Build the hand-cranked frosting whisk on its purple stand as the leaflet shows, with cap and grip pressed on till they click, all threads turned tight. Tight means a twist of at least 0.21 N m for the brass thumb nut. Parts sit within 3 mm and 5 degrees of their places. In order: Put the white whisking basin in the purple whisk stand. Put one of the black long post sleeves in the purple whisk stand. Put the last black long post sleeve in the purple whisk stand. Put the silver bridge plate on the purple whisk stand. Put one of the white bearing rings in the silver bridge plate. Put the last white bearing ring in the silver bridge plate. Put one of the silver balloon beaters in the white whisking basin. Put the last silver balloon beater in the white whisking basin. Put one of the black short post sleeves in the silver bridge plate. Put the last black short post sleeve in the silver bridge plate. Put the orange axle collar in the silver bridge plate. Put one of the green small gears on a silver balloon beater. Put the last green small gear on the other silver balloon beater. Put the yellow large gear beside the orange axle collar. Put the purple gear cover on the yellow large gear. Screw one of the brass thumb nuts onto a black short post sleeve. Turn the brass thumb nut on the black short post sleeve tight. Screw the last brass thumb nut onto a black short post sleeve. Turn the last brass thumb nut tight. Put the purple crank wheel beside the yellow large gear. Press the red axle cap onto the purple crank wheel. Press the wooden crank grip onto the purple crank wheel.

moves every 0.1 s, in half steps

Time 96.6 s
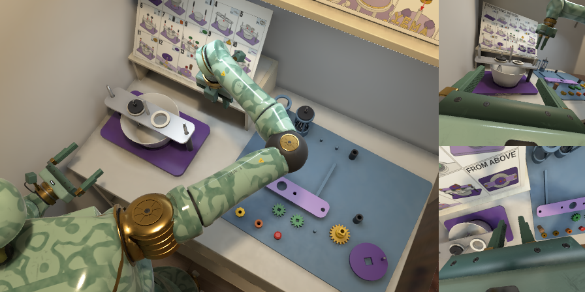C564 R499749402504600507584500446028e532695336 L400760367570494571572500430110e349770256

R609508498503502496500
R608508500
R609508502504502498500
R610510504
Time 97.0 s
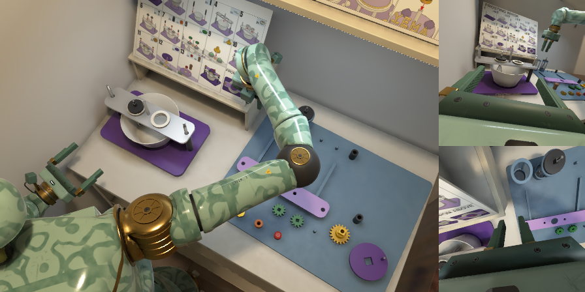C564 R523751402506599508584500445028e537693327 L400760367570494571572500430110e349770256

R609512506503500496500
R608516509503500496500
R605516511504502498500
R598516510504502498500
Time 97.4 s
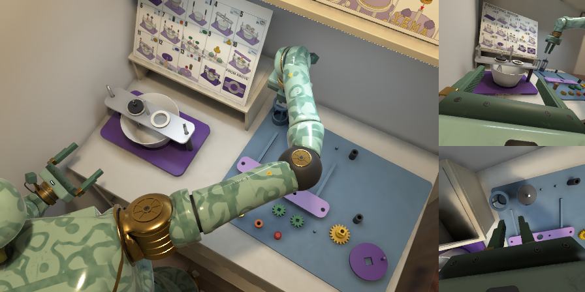C564 R547754404507599510584500445028e537693327 L400760367570494572572500430110e349770256

R578514511503500496500
R554510508503500496500
R528506506
R510502502
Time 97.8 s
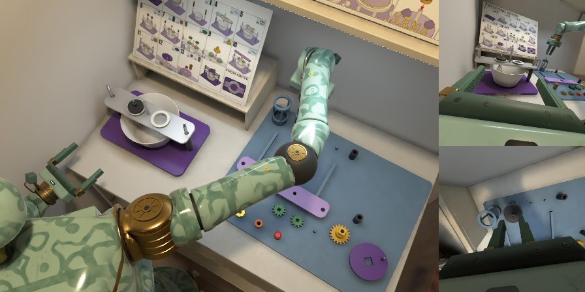C564 R560757405508599511583500445028e535695330 L400760367570494572572500430110e349770256

hold
hold
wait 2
R498500501
hold
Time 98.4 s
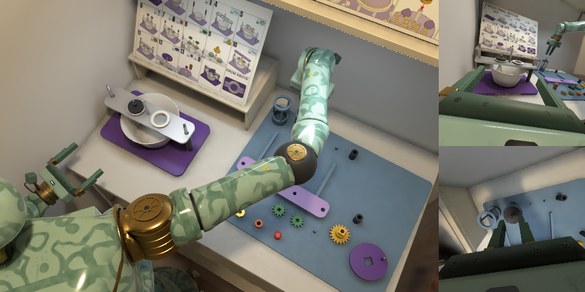C564 R560757405508599511583499445028e535695330 L400760367570494572572500430110e349770256

hold
hold
R499516498
R499534498
R500540500
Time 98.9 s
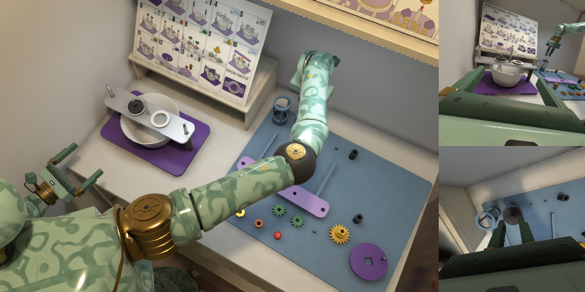C564 R560761405508599511583499445028e535696331 L400760367570494572572500430110e349770256

R502538499
R502532499
R500526500
R499514498
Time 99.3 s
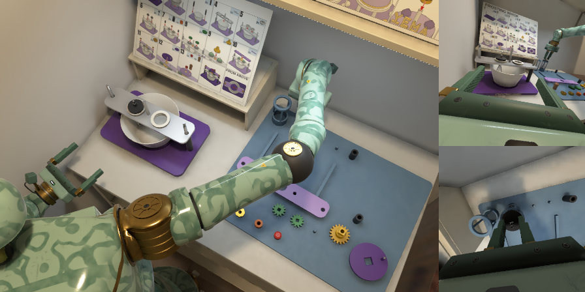C564 R560768405508599511583499445028e534698332 L400760367570494572572500430110e349770256

hold
R500498500
hold
R500498500502498499472
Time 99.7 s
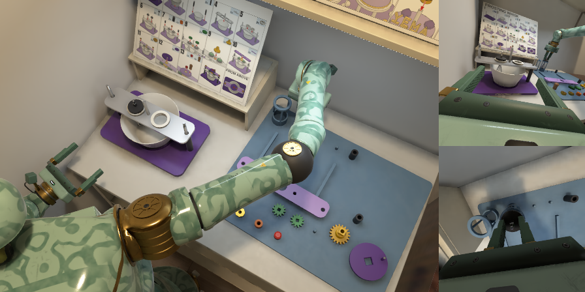C564 R560769405508599511584499445023e534698332 L400760367570494572572500430110e349770256

hold
R499500498500500500500
hold
R500486500
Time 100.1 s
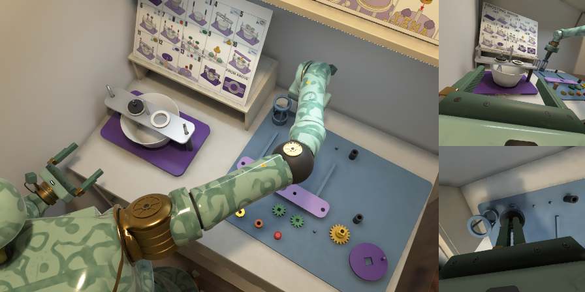C564 R560769405509599512584499446007e534698332 L400760367570494572572500430110e349770256

R500464500
R499436498
R499412498
R497400499
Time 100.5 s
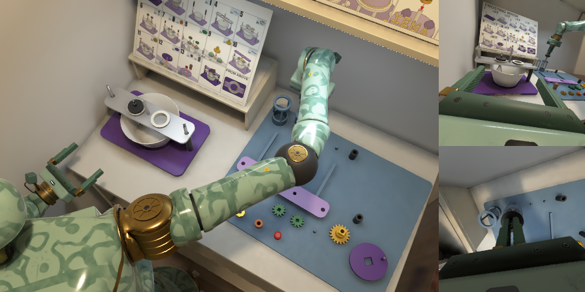C564 R560753405509599512584499445007e535695330 L400760367570494572572500430110e349770256

R497396499
R477404499
R443420498
R418434498498498501500
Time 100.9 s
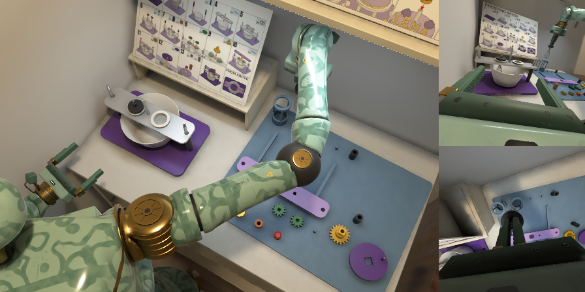C564 R552734405509599512584499445007e536691328 L400760367570494572572500430110e349770256

R409444498
R404450498
R402452497
R400452498498498501500
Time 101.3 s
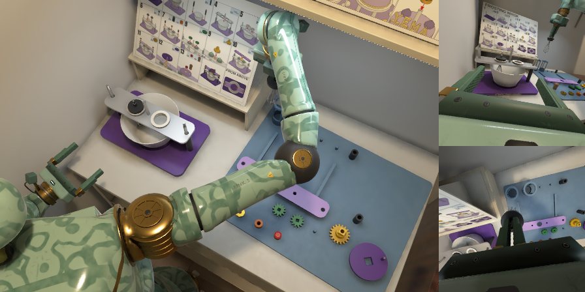C564 R534724405509599512584499446007e536691329 L400760367570494572572500430110e349770256

R399458496
R396470495499498503500
R393486497e484496531
R393502497500498500500 Le506502499
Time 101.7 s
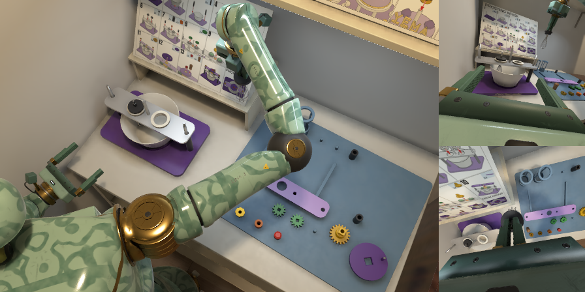C564 R509717404508599513585500447007e532691336 L400760367570494572572500430110e349770256

R393516497e480506535
R393528497498498501500
R394532496
R396536495499498503500
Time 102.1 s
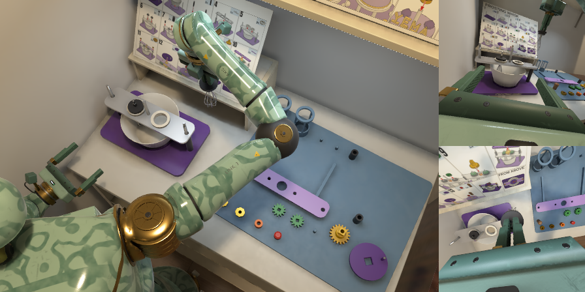C564 R486724403508599512585499448007e527693344 L400760367570494572572500430110e350771256

R396534495501496502500e464510543
R396534495e457508547
R396532495500498500500e450508551
R402532497e448510547
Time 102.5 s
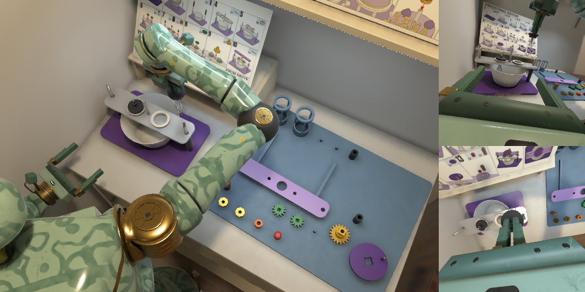C564 R463731403508599513586499449007e517695355 L400760367570494572572500430110e350771256

R409528498e448508543
R426524496500498500500e455502535
R450516494
R471508497
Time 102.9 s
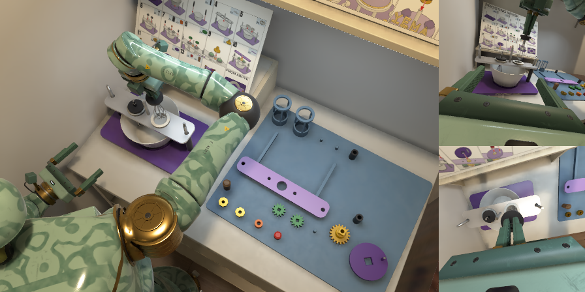C564 R449736402508599513587499450007e507696362 L399760367570494572572500430110e350771256

hold
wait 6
R502498499
hold
hold
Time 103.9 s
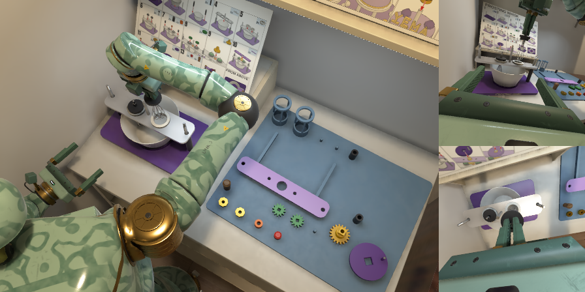C564 R448736402508599513587499450007e507696363 L400760367570494572572500430110e350771256

hold
R499506498501500502500
R499514498
R500518500
R500522500
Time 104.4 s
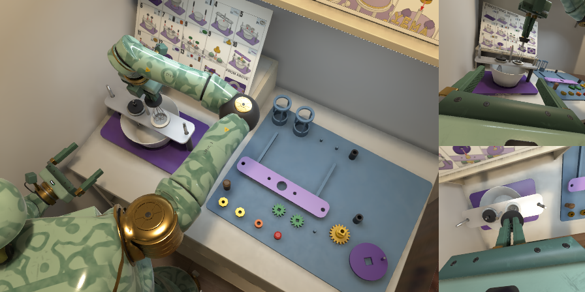C564 R448739402507599513587500450007e507698362 L400760367570494572572500430110e350771256

R499534498
R499548498
R499560498
R500564500
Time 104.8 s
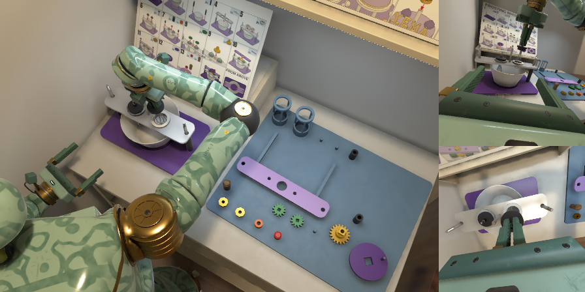C564 R448749402507599513587500450007e507703362 L400760367570494572572500430110e350771256

R500564500
R499558498
R499542498
R500526500
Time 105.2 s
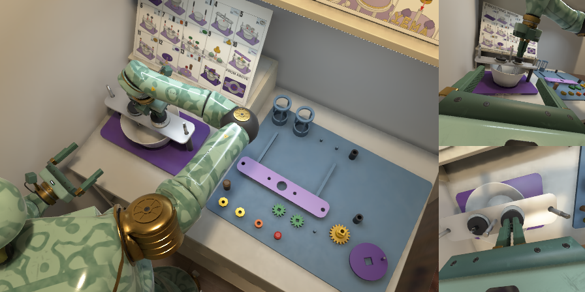C564 R448762402507599513587500450007e507710360 L400760367570494572572500430110e350771256

R502518499
R499514498
R499508498
R500502500499500498500
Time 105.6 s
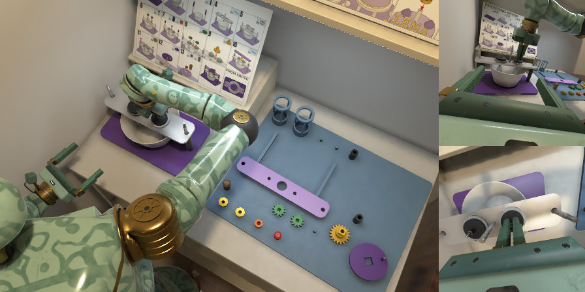C564 R448765402507599513587500450007e507711360 L400760367570494572572500430110e350771256

hold
hold
R502500499500500500513
hold
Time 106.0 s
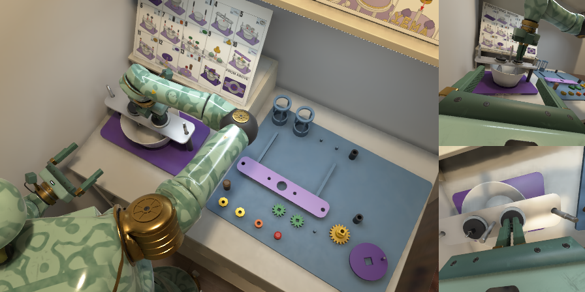C564 R448765402508599513587500450018e507711360 L400760367570494572572500430110e350771256

R499500498
hold
R500494500
R500476500
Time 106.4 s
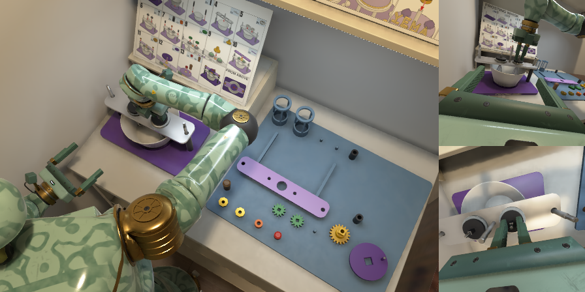C564 R448765402508599513587500450020e507711360 L400760367570494572572500430110e350771256

R502452499
R509428495502500499500
R521418489504498498500
R550442474504496498500
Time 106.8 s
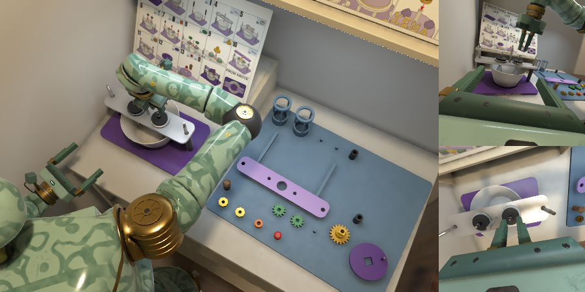C564 R450751401508599515587500451020e510704360 L399760367570494571572500430110e350771256

R581474460504496498520
R595494453
R596502450502498499500
R596506450503498496500
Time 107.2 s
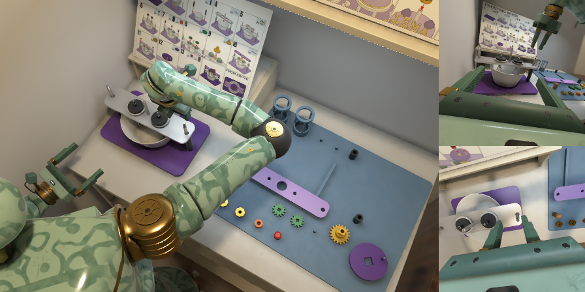C564 R469748392508598517588501453040e526699345 L400760367570494571572500430110e350771256

R597508452503498496500
R595514453504496498500
R592518452504496498500
R592522452503498496500
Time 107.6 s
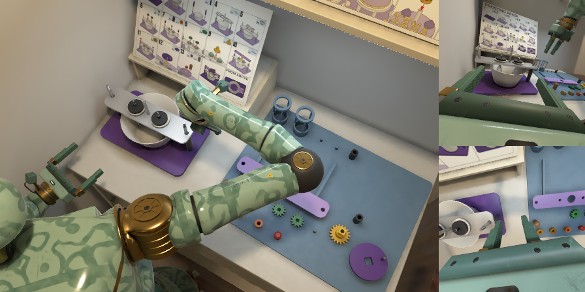C564 R490751381510597520589500455040e538691322 L400760367570494571572500430110e350771256

R592524452503498496500
R592524452
R593524454504498498500e507464404
R593524454504496498500
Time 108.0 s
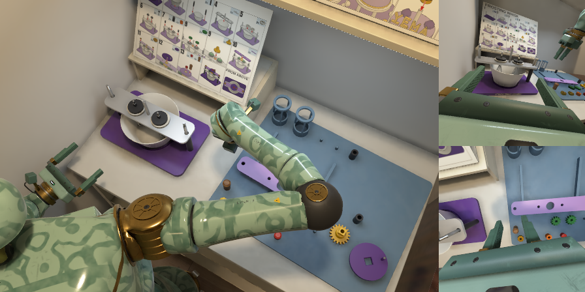C564 R511757371511597523590500457040e542681300 L400760367570494571572500430110e350770256

R591524453504496498500
R591524453504498498500
R593524454504498498500
R593524454504496498500e488492441
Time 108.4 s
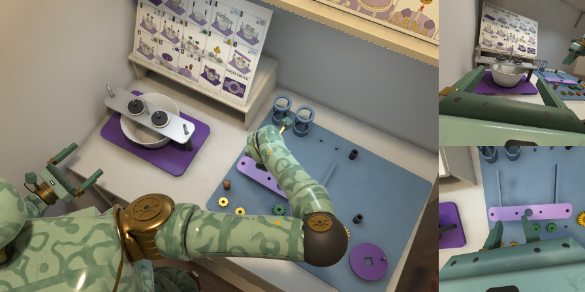C564 R531762361511596525591500459040e540676284 L400760367570494571572500430110e350770256

R592524452505496497500
R591526453
R591528453503498496500
R591530455503498496500
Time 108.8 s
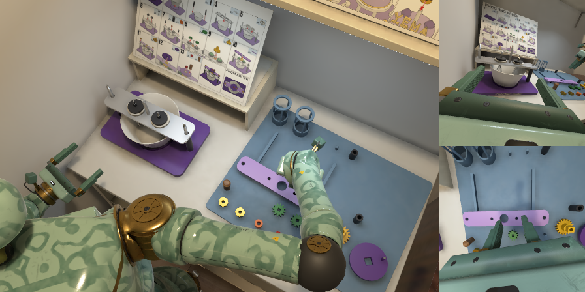C564 R551769350512595528592500462040e538676275 L400760367570494571572500430110e350771256

R591530455504498498500e497520477
R589530454504496498500e499532476
R589530454505496497500
R591532455504498495500
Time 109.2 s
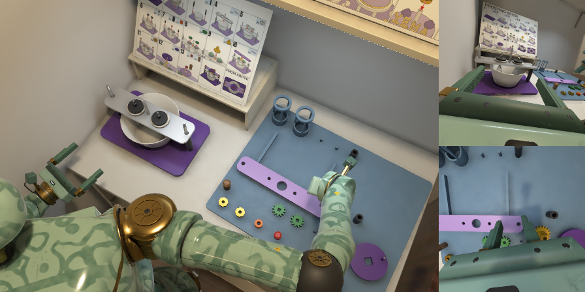C564 R571776340512594531593500464040e537682270 L400760367570494571572500430110e350770256

R590532456503498496500
R583528459503496496500
R573524462
R555518471502498499500
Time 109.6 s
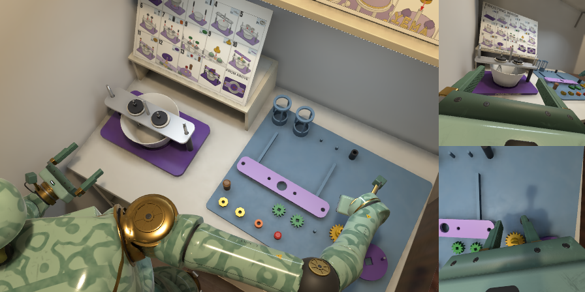C564 R590783331513593534594499466040e538693270 L400760367570494571572500430110e350770256

R534512483502498499500
R516506492
hold
hold
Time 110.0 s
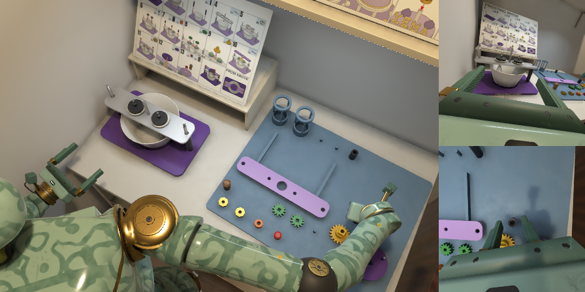C564 R594785328513593535594499466040e538697271 L400760367570494572572500430110e350770256

hold
hold
R499498503
hold
hold
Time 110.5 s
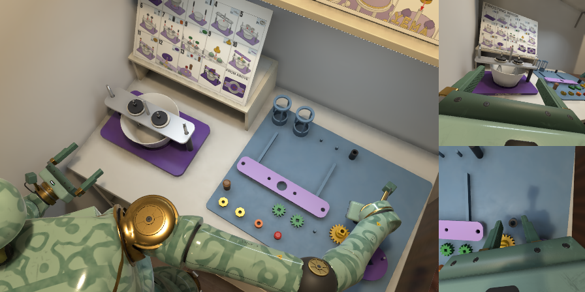C564 R594784329513593534594499466040e538697271 L400760367570494572572500430110e350770256

hold
R499514498
R498530496
R499538498
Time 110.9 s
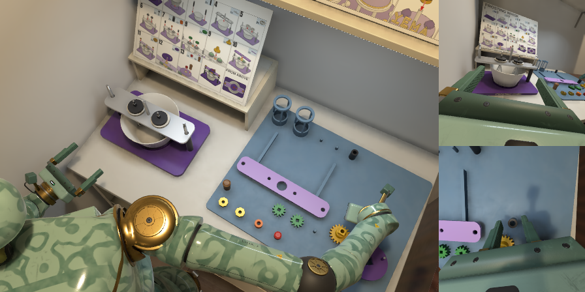C564 R594789328513593535594499466040e538699272 L400760367570494572572500430110e350770256

R499536498e499534503
R499530498500502500500e497530504
R499522498
R500510500
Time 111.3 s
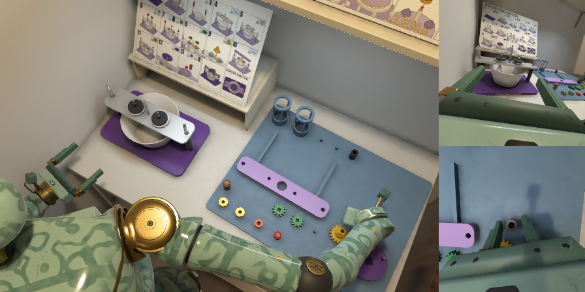C564 R594795328513593534594499466040e538705273 L400760367570494571572500430110e350771256

hold
R500500500
R500500500500500500460
hold
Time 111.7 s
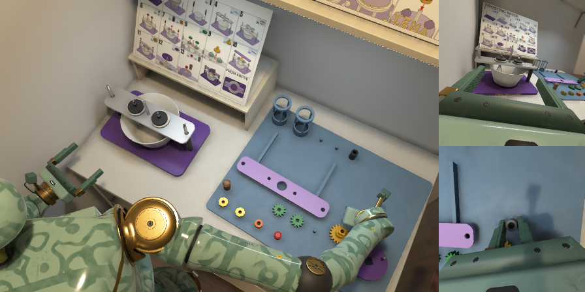C564 R594795328513593534594499466021e538705273 L400760367570494572572500430110e350771256

hold
hold
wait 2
R498476501500498500500
R492454506
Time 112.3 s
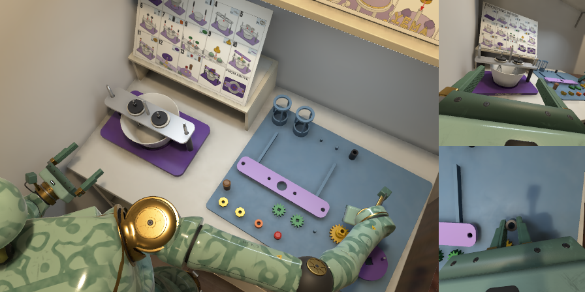C564 R594792329513593534594499466021e538704272 L400760367570494572572500430110e350771256

R466452526500496500500
R441458551500492500500
R428464565501488502500
R422470567501488502500e505462513
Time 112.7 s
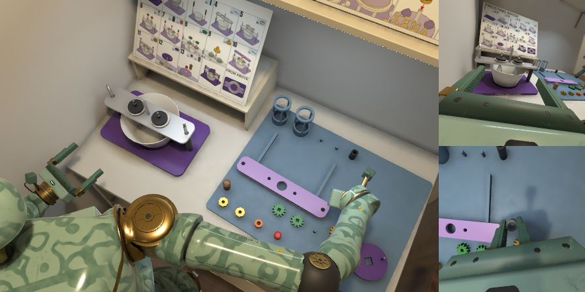C564 R581783340511593535596499472021e539692272 L400760367570494572572500430110e350771256

R419472569501490502500e506466520
R419472569500490500500e507468526
R417472566500490500500
R417472566501490502500
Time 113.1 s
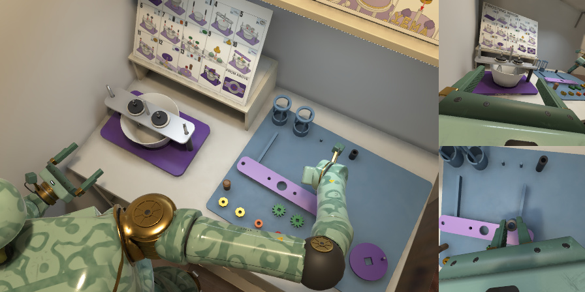C564 R563777355509593536598499480021e540685278 L400760367570494572572500430110e350770256

R416474564501490502500
R413474563500490500500e506492533
R414474560500490500500e506500533
R413474559501490502500e506504537
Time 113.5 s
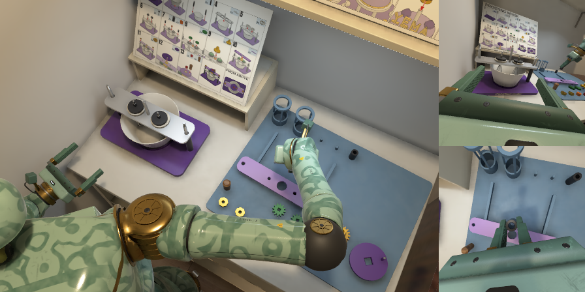C564 R544771369506593537599499487021e541683285 L400760367570494572572500430110e350770256

R410474558501490502500e505506545
R410474558500490500500e505510549
R410476556500490500500
R409478554500490500500
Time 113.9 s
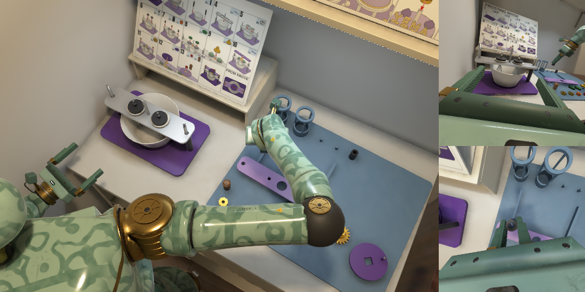C564 R524765381503593537600499494021e542684296 L400760367570494572572500430110e350771256

R408478552500490500500
R405478551501490502500
R404478550501490502500
R406480549500490500500
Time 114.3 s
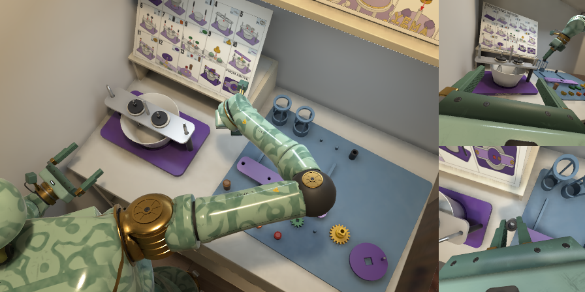C564 R503761393500593538600500502021e541689311 L400760367570494572572500430110e350771256

R405480547500490500500
R401480544500490500500
R400480543501490502500
R402482542501490502500
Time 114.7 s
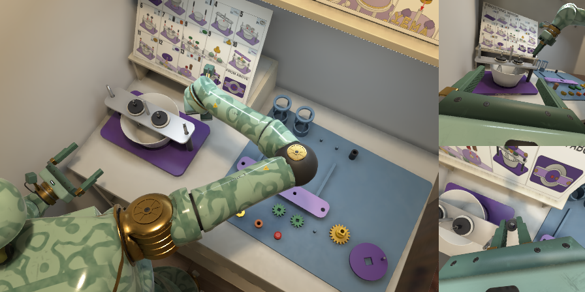C564 R482756403496593537600500509021e536695329 L400760367570494572572500430110e350771256

R401482540502490499500
R400482538502490499500e448512581
R399480536500490500500
R399480535500488500500
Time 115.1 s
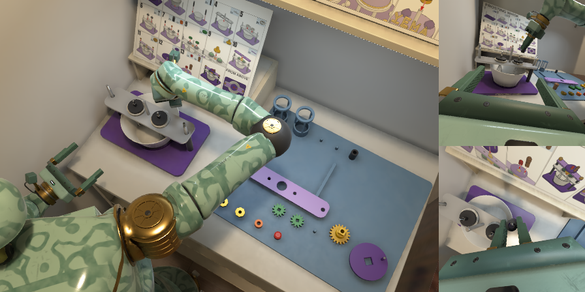C564 R460753411494593537599499517021e524698348 L400760367570494572572500430110e350771256

R398482533501488502500
R398482530503490501500
R398482528502490499500
R397484527500490500500
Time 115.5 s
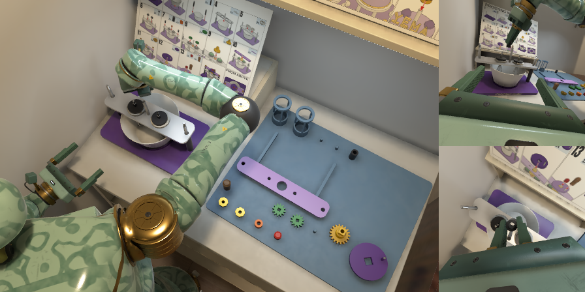C564 R437749418491593537597499525021e507699362 L400760367570494572572500430110e350771256

R397484527501490502500
R399486527501490502500
R405492525501490502500
R414500520503492501500
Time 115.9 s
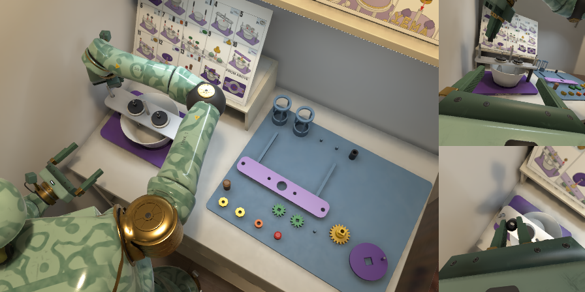C564 R415747424488593536595500532021e488699371 L400760367570494572572500430110e350771256

R438506514502494499500
R462508509500496500500
R484506504501498502500
hold
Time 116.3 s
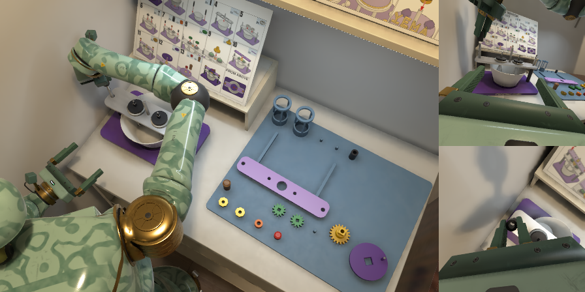C564 R407748426487592536594499535021e479700374 L400760367570494572572500430110e350771256

R502500499
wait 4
R501500497
hold
hold
hold
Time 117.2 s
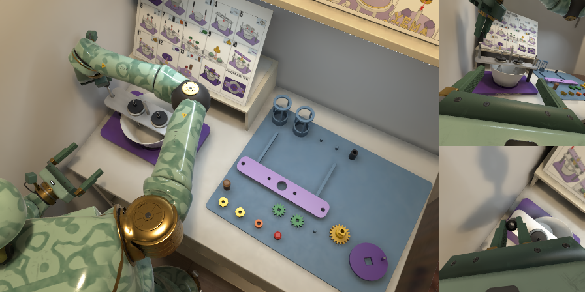C564 R408748426487592536594499534021e479700374 L400760367570494572572500430110e350771256

R500504500499500498500
R498508501500500496500
R498512501
R498516501
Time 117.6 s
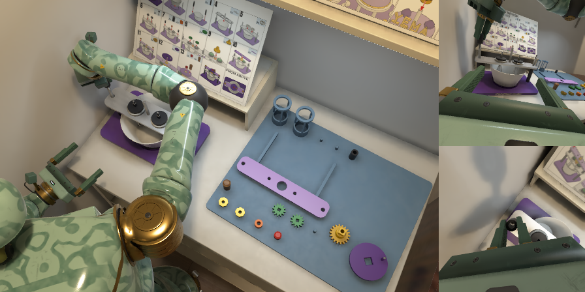C564 R407751426489593536594498534021e478700374 L399760367570494572572500430110e350771256

R500524500
R500528500
R499528498
R499532498
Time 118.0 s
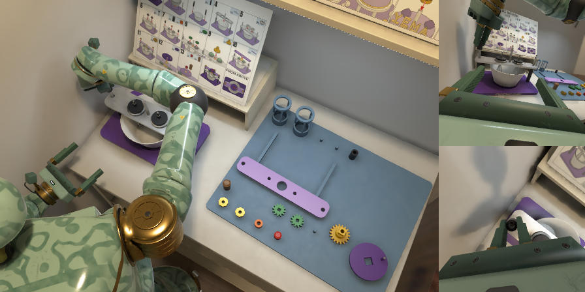C564 R407757426489593536594498534021e478704373 L400760367570494572572500430110e350771256

R500538500
R502540499
R500532500
R499522498
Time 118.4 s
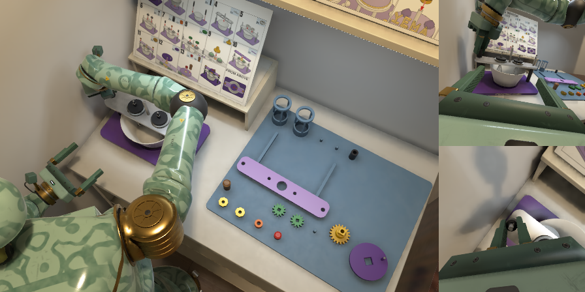C564 R407765426489593536594498534021e477708373 L400760367570494572572500430110e350771256

hold
R500502500
hold
hold
R500500500500502500513
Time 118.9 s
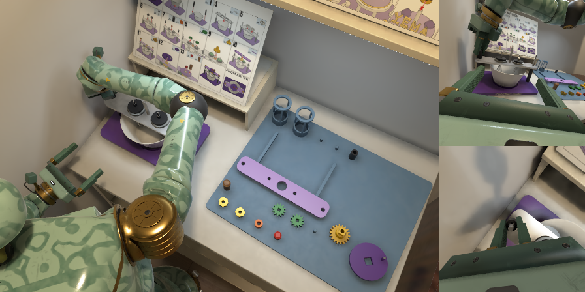C564 R407766426489593536594498534021e477709373 L400760367570494572572500430110e350771256

hold
hold
hold
R499496498
R499476498
